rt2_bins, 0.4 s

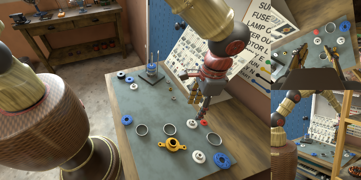R 562 -437 122, 0 1 -100, -65 -76 0, 65. Base. Camera 218 -561 555, 36 59 -72, 81 -58 -8

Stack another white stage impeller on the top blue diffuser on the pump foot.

0 126 120 94 129 128 131 129 128 128 128
